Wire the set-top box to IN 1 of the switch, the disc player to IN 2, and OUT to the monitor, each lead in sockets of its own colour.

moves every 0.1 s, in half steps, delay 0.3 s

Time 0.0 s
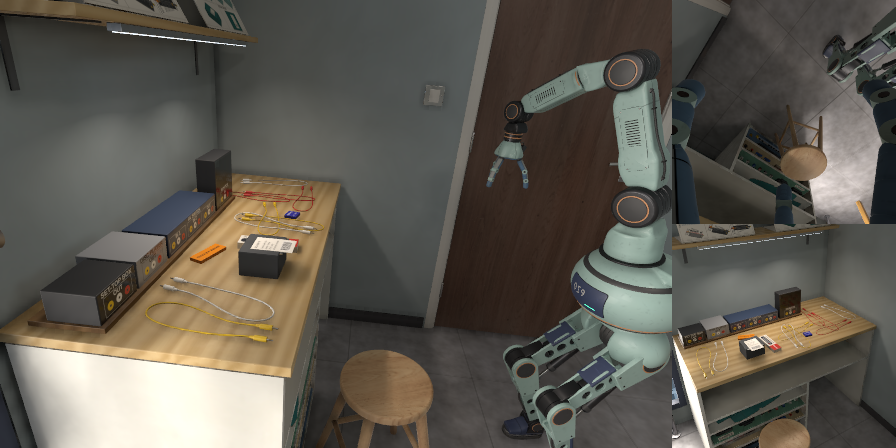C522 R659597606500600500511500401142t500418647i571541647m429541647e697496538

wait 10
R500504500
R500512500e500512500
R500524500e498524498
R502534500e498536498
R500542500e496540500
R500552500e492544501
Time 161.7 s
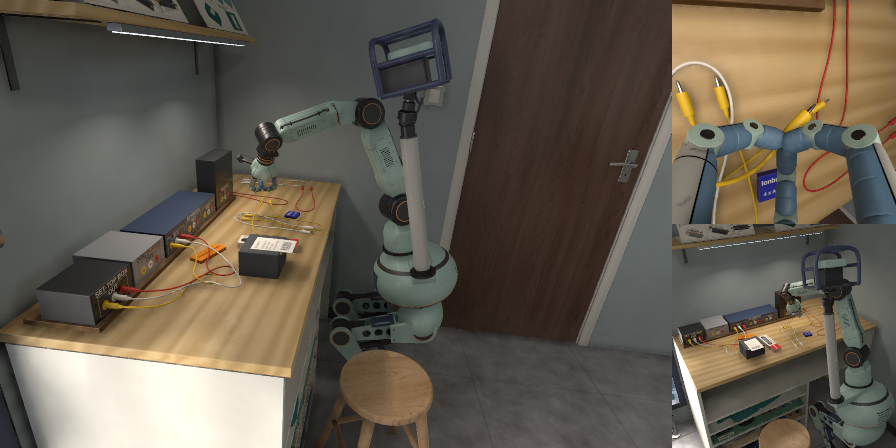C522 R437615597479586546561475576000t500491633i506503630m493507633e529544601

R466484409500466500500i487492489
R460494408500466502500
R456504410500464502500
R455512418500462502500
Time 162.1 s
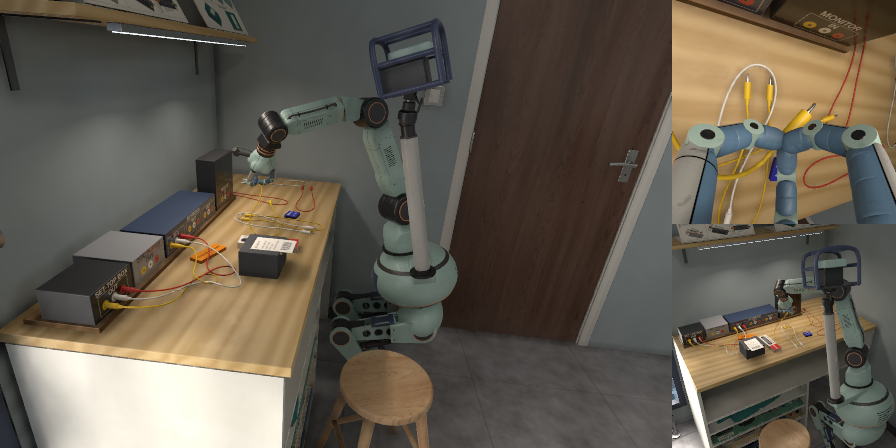C522 R433607580468586540541474587000t500492633i506503630m493507633e527545597

R455540446500458502500
R456568476500454502500
R461584509500456502500
R471586530500464502500
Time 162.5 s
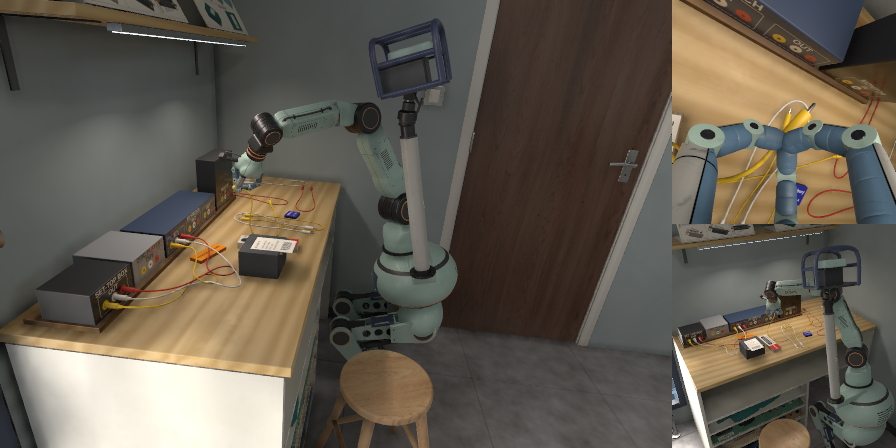C522 R422611560457585529512474596000t500492633i506503630m493507634e521549591

R477576536500470502500
R479560530500476502500
R478536518498484502500
R479518510498490500500t500513491i488493491m515488485
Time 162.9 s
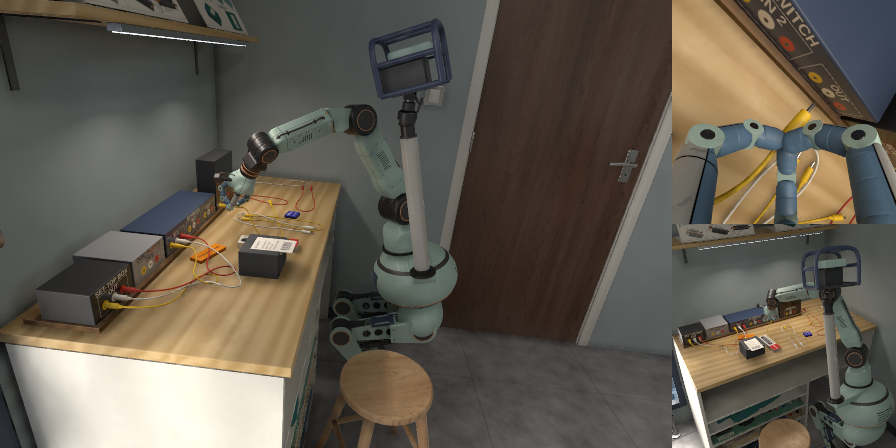C522 R415627562450585517487473595000t500492633i506503630m493507634e519550594

R488508505500494500500t500510493i491495493m512490488
R496502502
Rm513490488
hold
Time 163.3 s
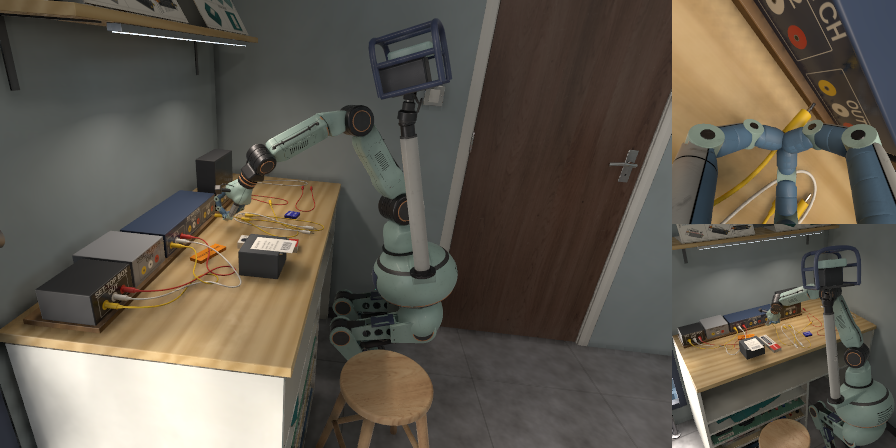C522 R410634566448584511476473593000t500492633i506503630m493507634e517551595

hold
hold
hold
hold
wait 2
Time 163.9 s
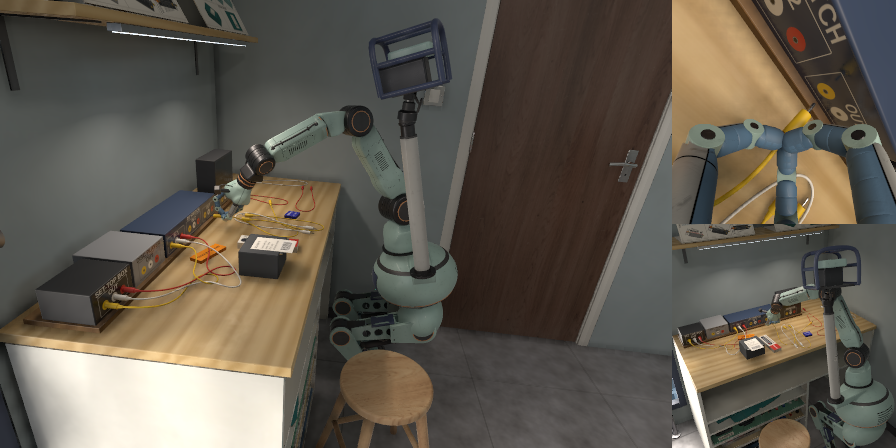C522 R410634566447584511476473593000t500492633i506503630m493507634e517551595

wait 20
R488502499500502502500
R478502500500504502500
R478502500
R486500501
R488498501500500502500
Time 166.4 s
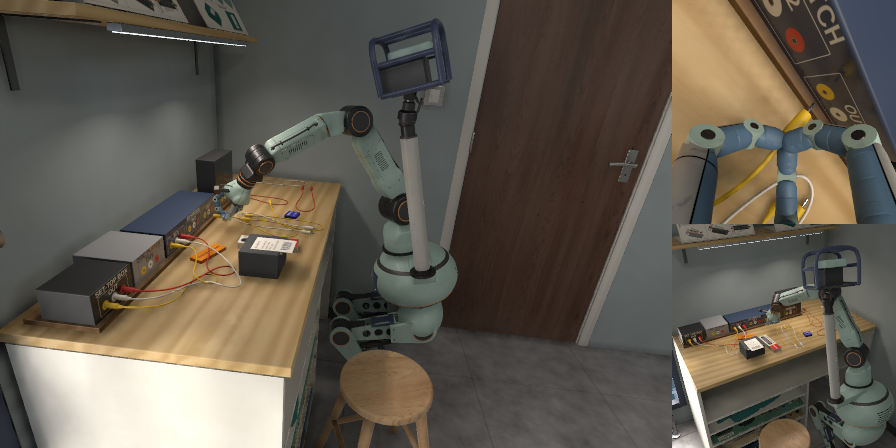C522 R408634566447584511477473594000t500492633i506503630m493507634e515552594

R488500501
hold
Rt500511492i490494492m513489487
Rt500513491i488493491m515488486
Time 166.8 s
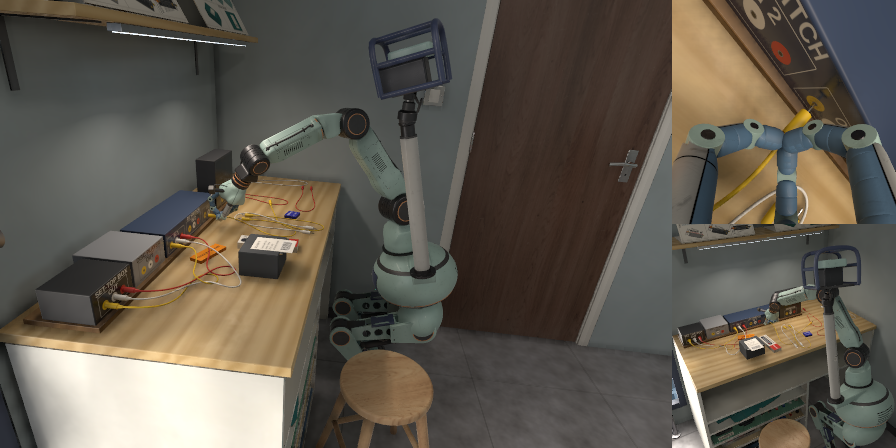C522 R405634566447584512478473594000t500492633i506503630m493507634e513554593

Rt500514490i487492489m517487484
Rt500514489i486492488m517487483
Rt500515489
Rm518487482
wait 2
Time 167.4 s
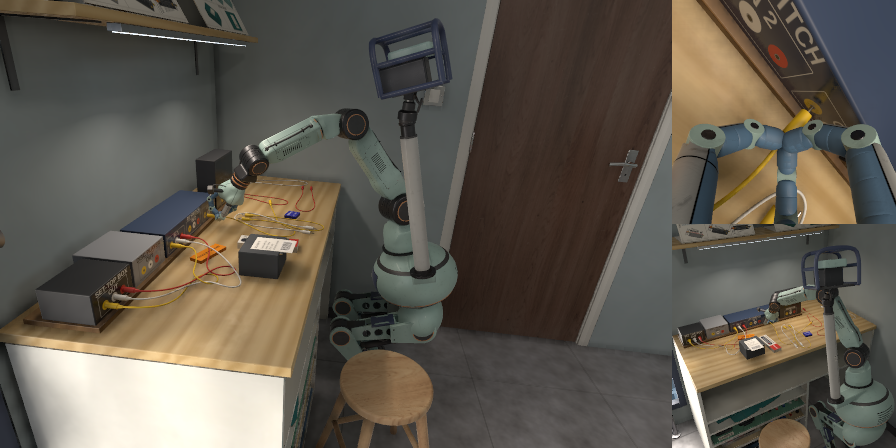C522 R405634566446584512478473594000t500492633i505503630m493507634e513554593

hold
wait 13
R482500502
R470502503502498502500
R476502504
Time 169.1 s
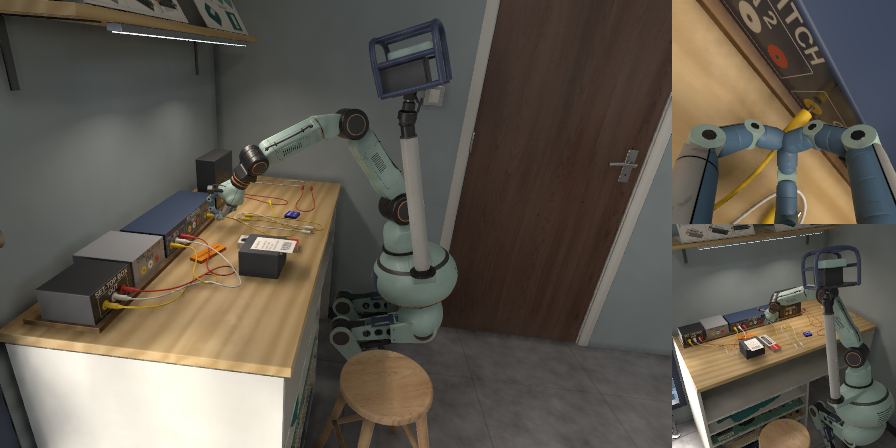C522 R405634566446584512478473594000t500492633i505504630m493507634e513554593

hold
R496500502
R502500500
R502500500
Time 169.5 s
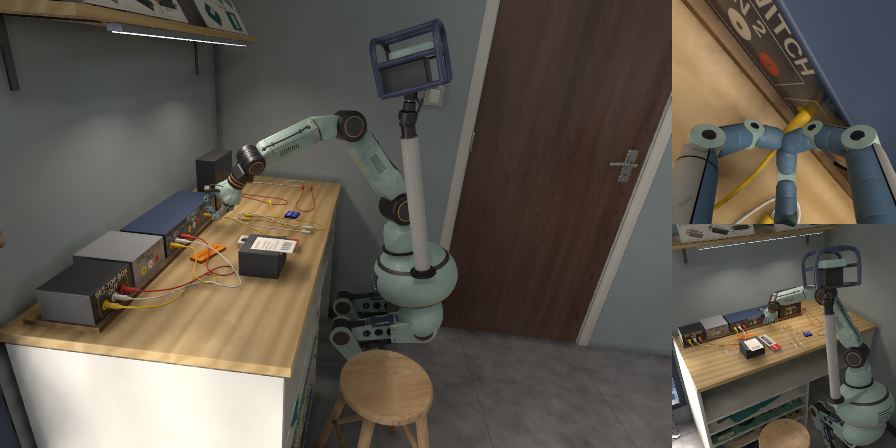C522 R402634566446583512478472593000t500492633i505504630m493507634e511555593

R502500500
Rt500511492i490494492m514489487
hold
Ri491494493
R500500500t500505494i496497495m507493491
Rt500493498i507503500m495499496
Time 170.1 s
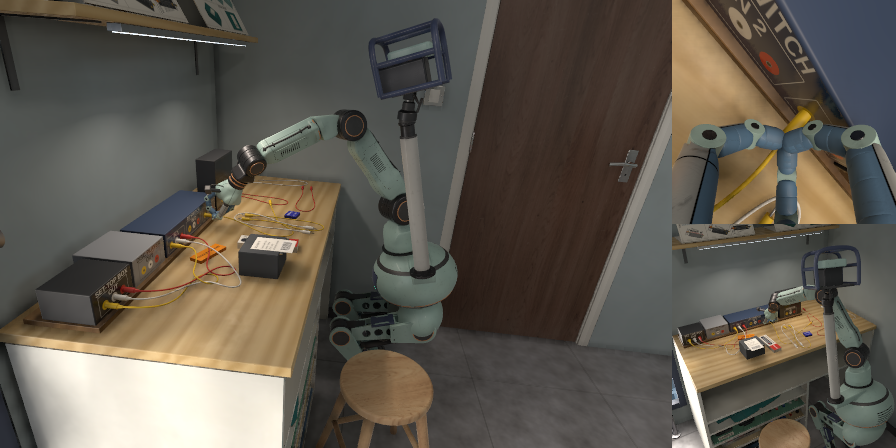C522 R402634566445583512478472593000t500492634i505504631m493507634e512555593

R498500500t500485499i514508502m487504498
R500498500t500485501i515509503m486505500
R502490500t500490501m489506501
R506478501500496500500i508505502m495503501
R518476502498476500500i508504502m499501500
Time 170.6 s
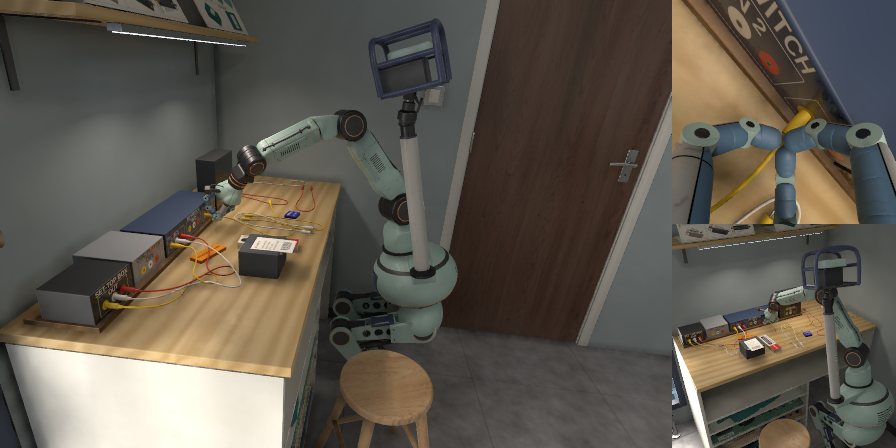C522 R402634566446583512478472593016t500482632i512507631m486508631e512555593

R532478503498454498500
R544484504500440498500i502501501
R548492504500434500500i499499500
R546498504500432500500i498499500
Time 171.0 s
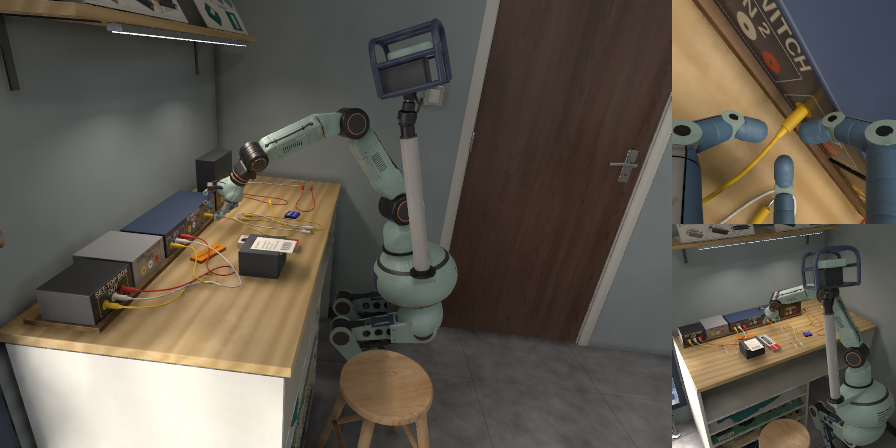C522 R405630566445583505466472590033t500476633i522513632m479512632e518550597

R544498504500432500500
R544500504500432498500
R546500502500428498500
R546500500498426500500
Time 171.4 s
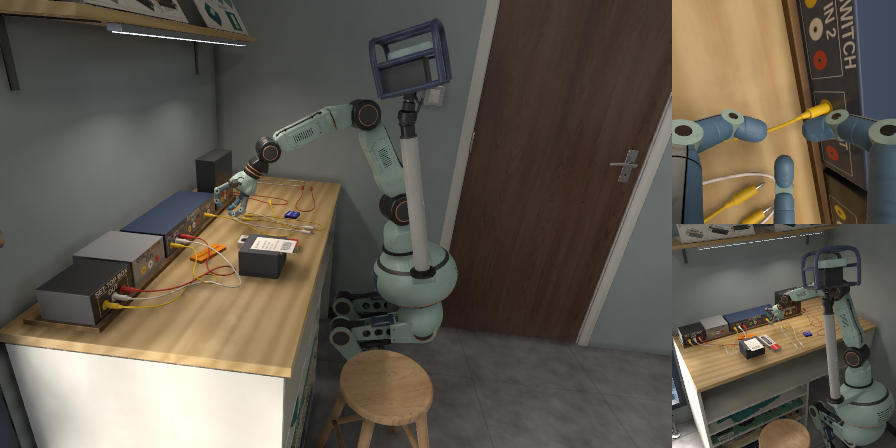C522 R415628566449583478428472563033t500476633i522512633m479512632e526545603

R546500500498426500500
R546500502500426498500
R546500500500424498500
R548502500500424498500
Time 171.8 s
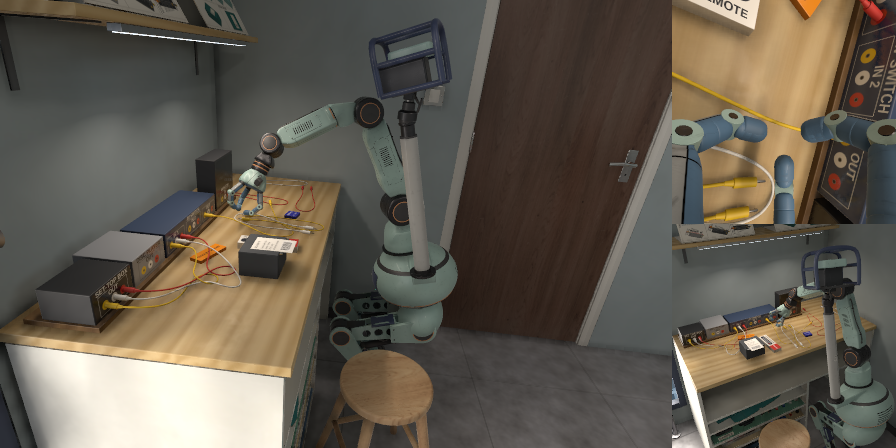C522 R427628566470583453405472511032t500476633i521512633m479512632e527545606

R548502500500426498500
R548502498500426498500
R546502498500426498500
R546502498500424498500
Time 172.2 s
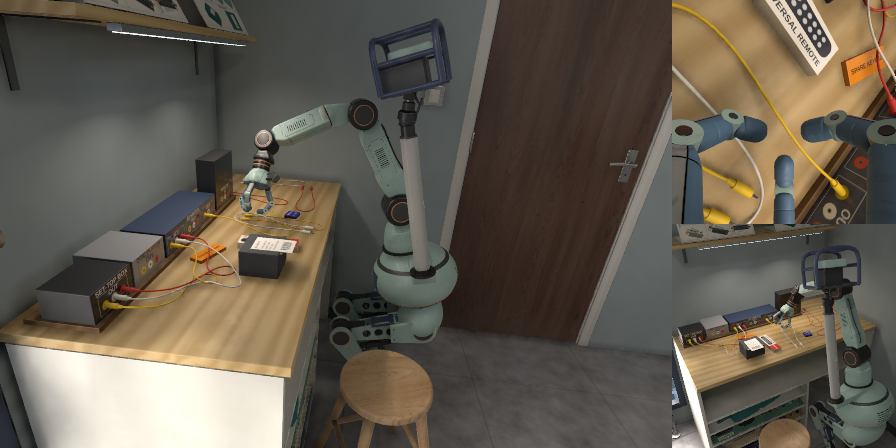C522 R437628566495583444411471465032t500476633i521512633m479512632e521548606

R546500498500426498500
R546500498500426498500
R548500498500426500500
R547500496500428500500
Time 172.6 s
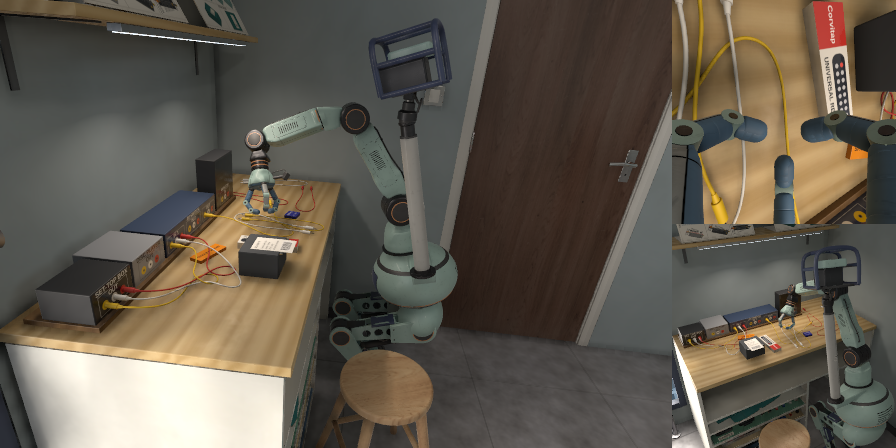C522 R448628566526583450443471423032t500476633i521512633m479512632e514552605

R549502496502428498500
R547504496502428498500
R545508496500428500500
R545514496500426500500
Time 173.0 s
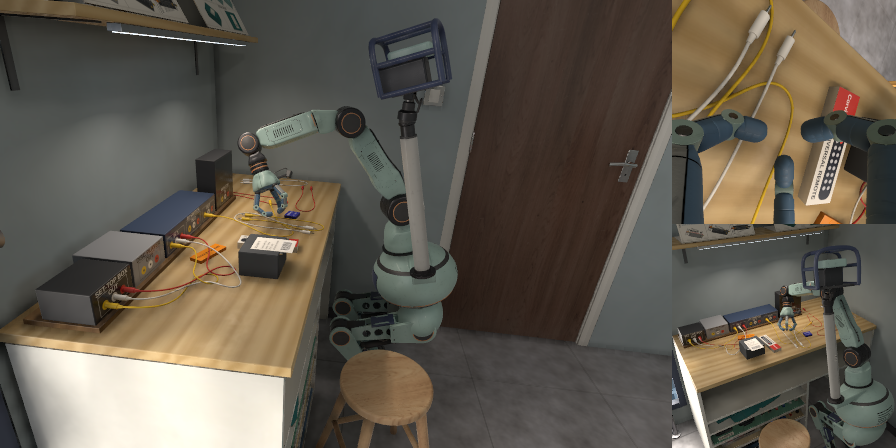C522 R459628566548583472492472404032t500476633i521512633m479512632e512554600

R541522496500428498500
R537526495500432498500
R533526495500438500500
R522518498500460500500
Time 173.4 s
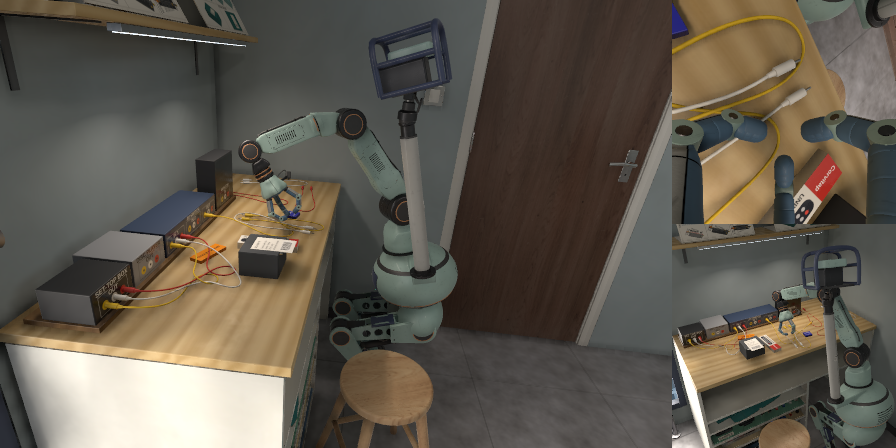C522 R470630566556583501544472415032t500476633i521512633m479512632e513554594

R508508499500484500500
hold
hold
R512512503t500502500i498499500m502499500
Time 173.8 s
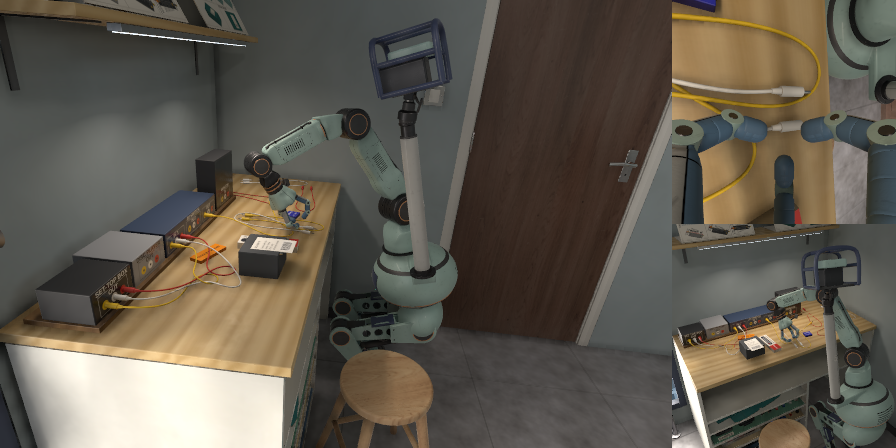C522 R475635566552583522572472437032t500476633i521512633m479512632e514553591

R524524506500504500500t500505500i496497500m504498500
R522528506i496497500m504498500
R512526505500502502500t500504500i495497500m504497500
R504520502t500504500i495498500m504497500
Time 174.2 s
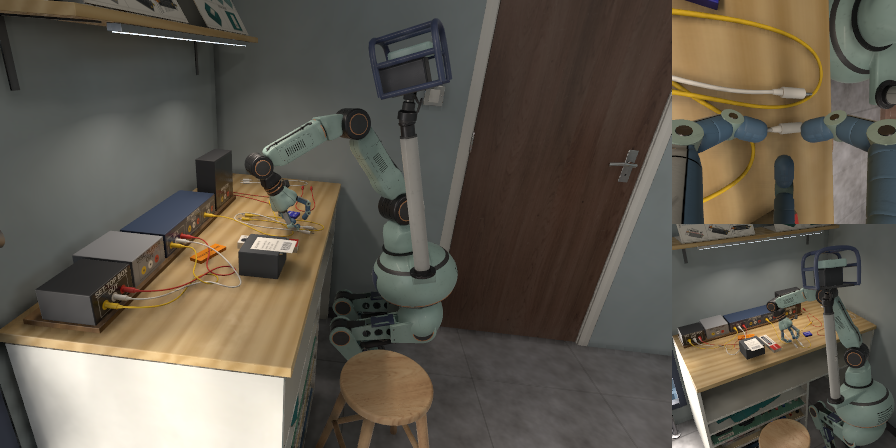C522 R477637566552583522572472437030t500477633i520512633m480512632e515552592

R500514500i495498500m504497500
Rt500504500i495497500m504498500
Rt500504500i495497500m504498500
Rt500504500i495497500m504498500
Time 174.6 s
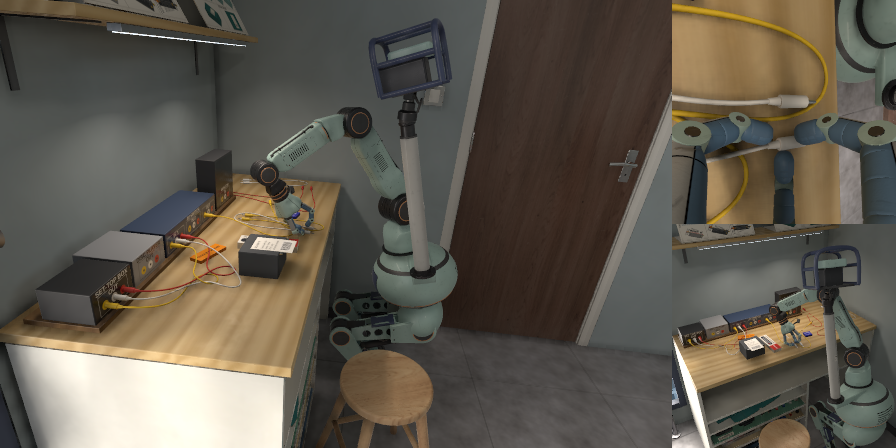C522 R479642567551583521572472436019t500482633i515509633m485509633e515552592

Rt500505500i495497500m504498500
R502492500t500505500i499500500m500500499
R500480500t500503498i495497497m505497497
R498472498t500504497i493496496m507496496
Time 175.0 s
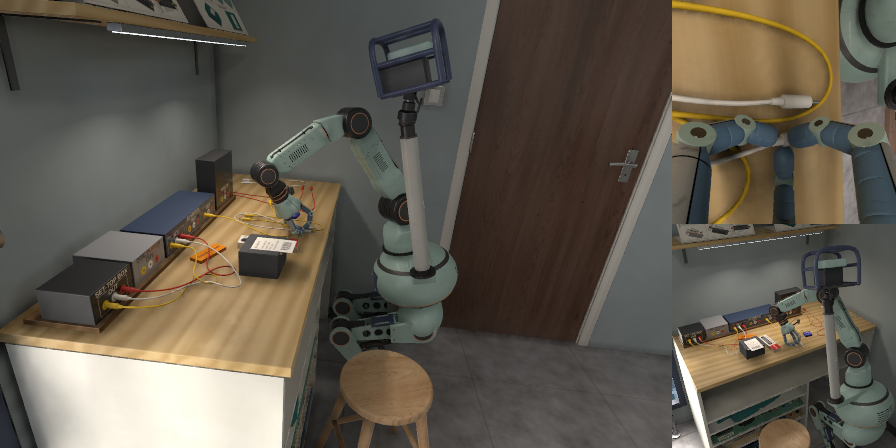C522 R479642567551583521572472436010t500486633i510506633m488507633e515552592

R496468496t500503497i493496495m507496496
R493468491t500504501i497498501m502499501
R491474489m503499502
R495486493t500504501i498499501
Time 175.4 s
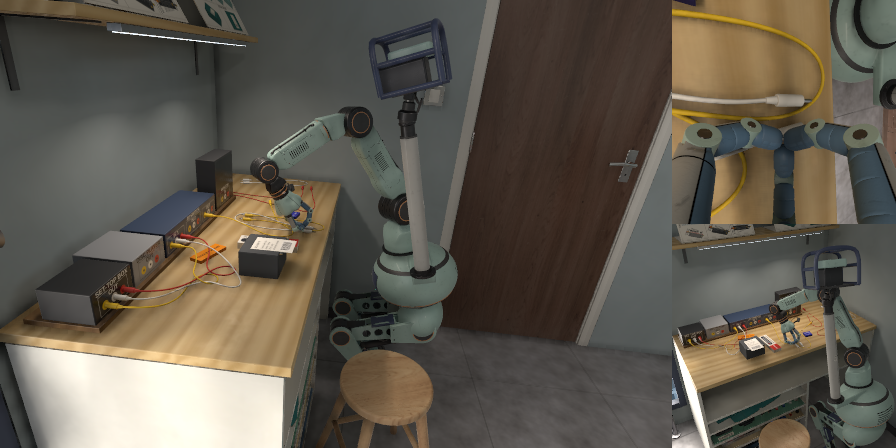C522 R479638567551583521572472436000t500491631i506503631m492504631e517551593

R498496498t500502498i497498497m503499498
Rt500505497i494496495m505497496
Rt500504497i494497496m504498497
R502498500500500502500i495497497
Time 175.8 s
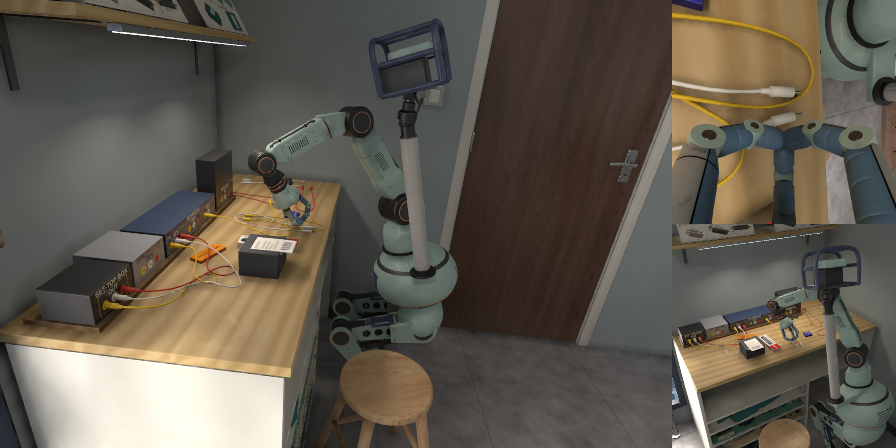C522 R478633565551583521572472436000t500492634i506504634m493504634e517551592

R506486499497500512500t500499499i500499498m500500499
R510476497494498522500t500491499i508504499m493504499
R514474495492496527500t500486500i513507499m488507499
R519480494491496529500t500488500i512507500
R519496494491496529500t500493500
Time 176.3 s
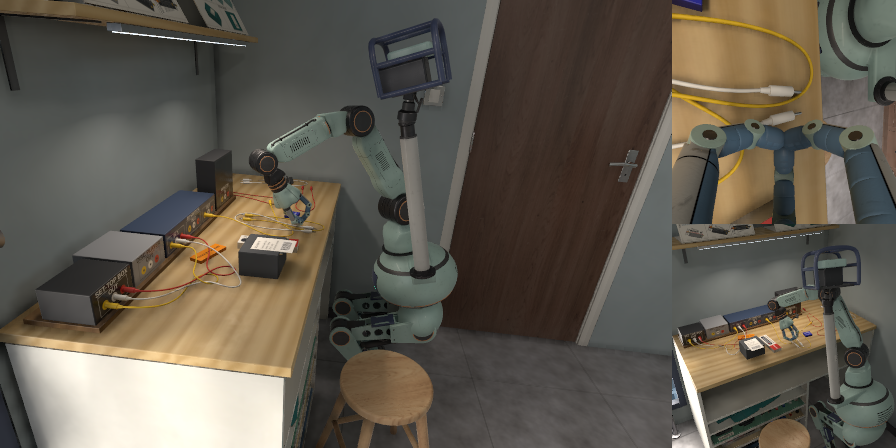C522 R478631565546586520573476436000t500491633i506504633m493504633e522548595

R516512495489494529500
R512522495490494527500
R510526497490496527500
R510528499490496527500
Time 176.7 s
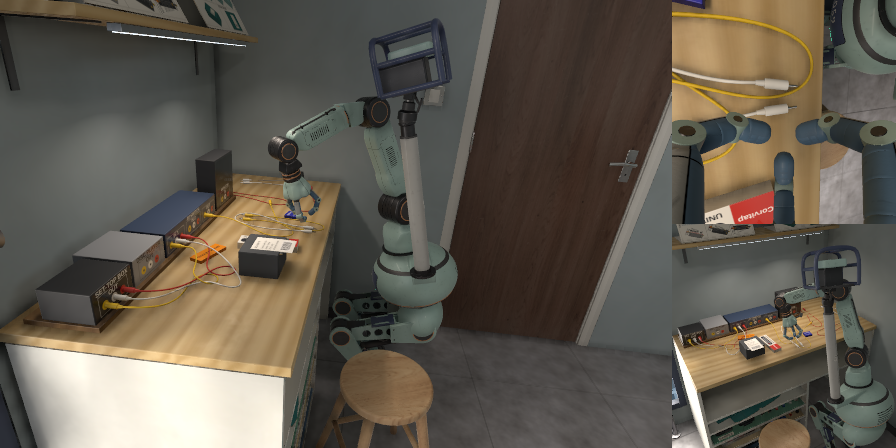C522 R481629563525596515579488440027t500478633i518511633m482511632e535541602

R510524499492496523500
R504514498495496514500
hold
R500500500
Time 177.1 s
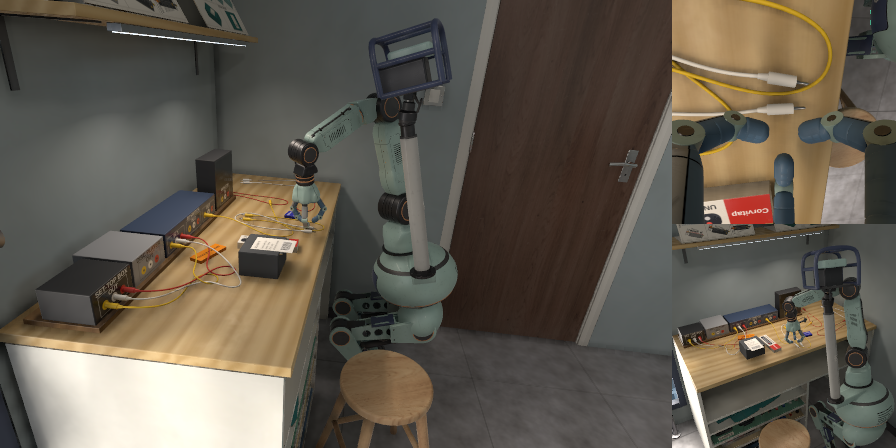C522 R483636563503600508583502444028t500477633i519511633m481511632e543539608

hold
R500502504t500506500i495497500m504498501
R499514516
R500528526500502502500t500505500m504498500
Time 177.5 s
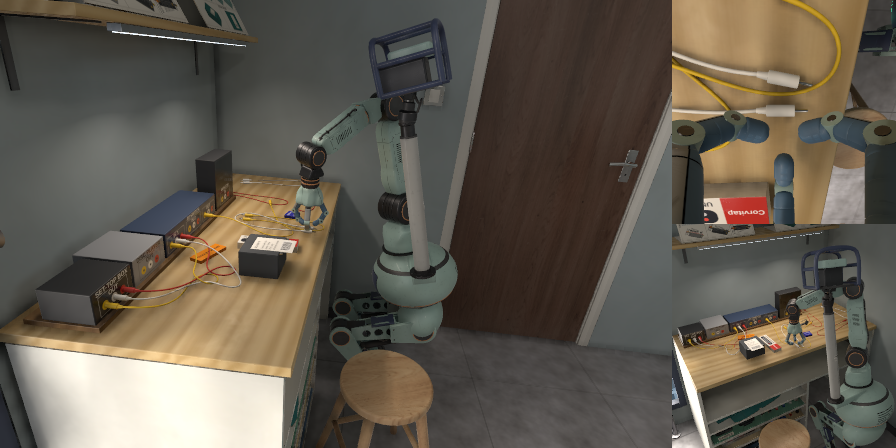C522 R483636562501600507583503445028t500478633i519511633m481511632e544539608

R500532524t500504500i495497500m505497500
R499526514t500503500i495497500m505497500
R499520506t500504500i495497500
R500514500t500504500i495497500m501499500
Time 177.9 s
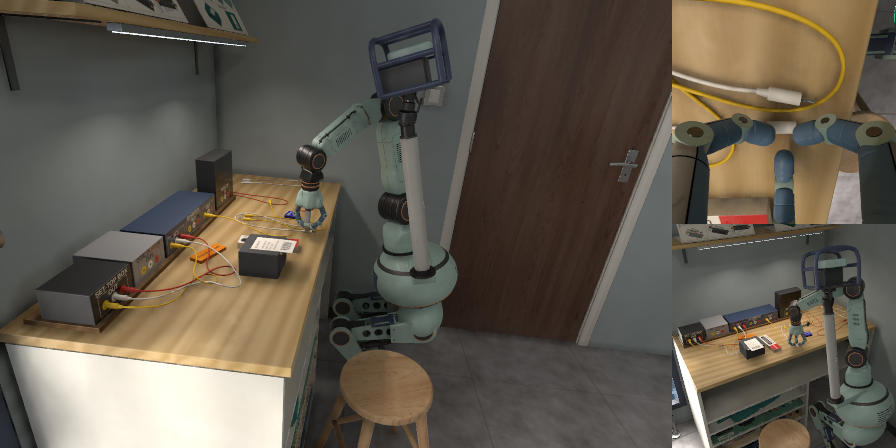C522 R483641567500600507583504444017t500484633i514508633m485509633e545538608

R500510500502500500500t500499499i494498499m501499499
Ri494498499
Ri494498499
R500504500i494498499m500500501
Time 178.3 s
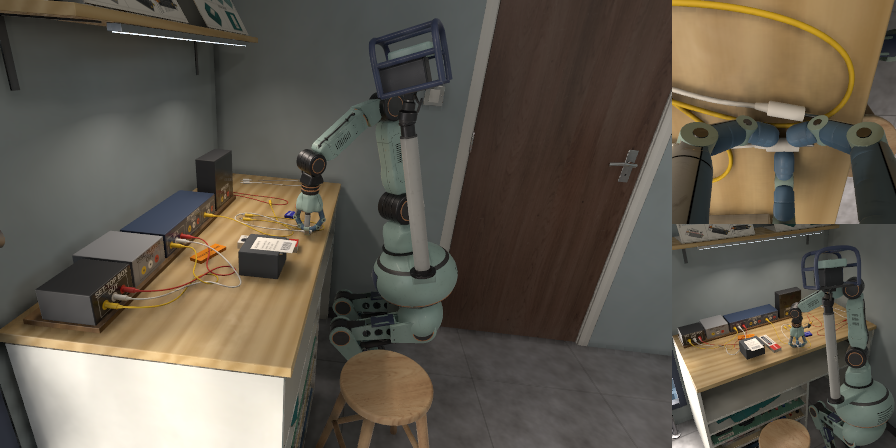C522 R483644567500600507583504444011t500487633i510504633m486508633e544539608

R500494500i494498499
R500488500i493498499
R500490500i495499498m501500499
Rt500503498i493498494m507497495
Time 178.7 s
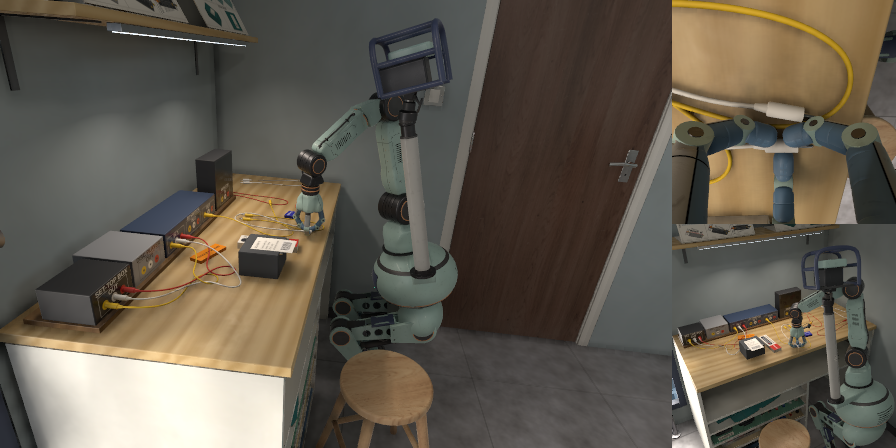C522 R483643567500600508583504444011t500484632i507502634m485508634e544539608

Rt500504498i493498493m508496495
Rt500504498i492498493m509496495
Rt500503499i491499494m509496495
Rt500503499i491499494m510496495
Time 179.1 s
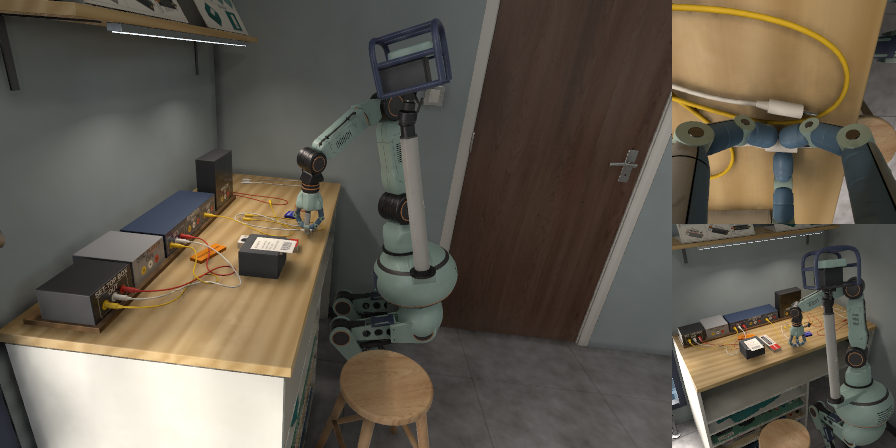C522 R483642567500600508583504444008t500487631i506500633m484508633e545538608

Ri490498493m511495494
R500500496500502500500t500504498i489498492m511495493
R501500486500510500500m512494493
R500498476500518500500t500504497i488497491m513494492
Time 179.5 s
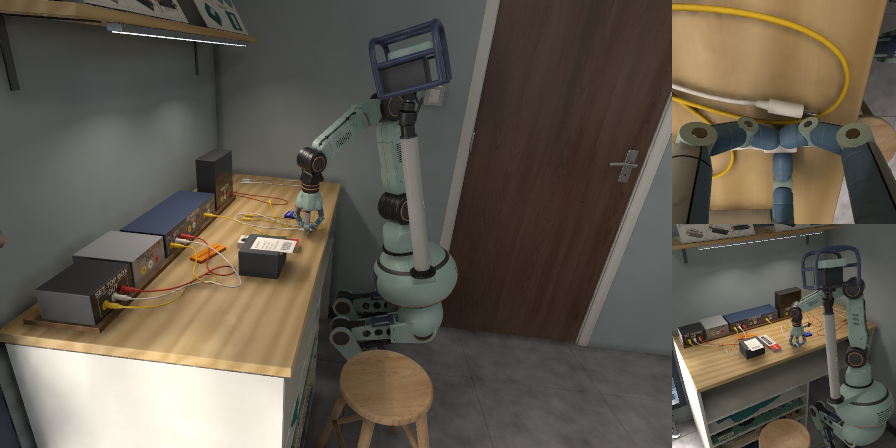C522 R483642567500600508583504444007t500488631i506500633m485508633e545538608

R499498470500524500500t500505497m514493491
R501500468500526500500i487497490
R501504470500526500500t500506496i486496489m515493490
R500508476498522500500m516492489
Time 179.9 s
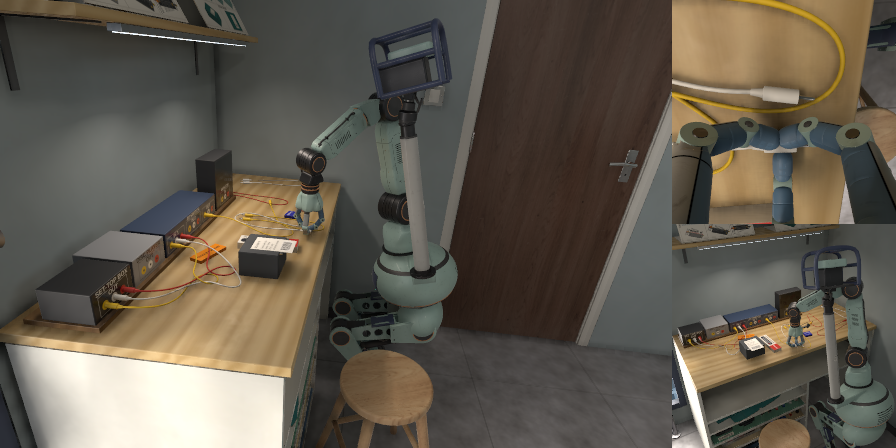C522 R483642563501600508575504435007t500488631i506499633m485508633e542539607

R499512484498518500500t500507495i485496488
R501512492500512500500m517491488
R500506498t500508495i484495487m518491487
Rt500508494i484496487
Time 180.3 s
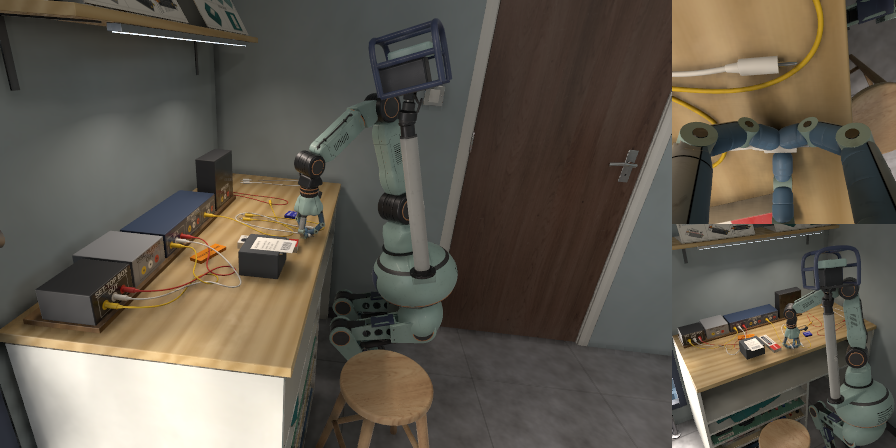C522 R483643557502600507563504423007t500488631i506499633m484508633e539540604

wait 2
Rt500505496i490497493m511494493
Rt500501499i498499499m502499499
Rt500498500i501501500m499501500
Rt500496500i503502500m497502500
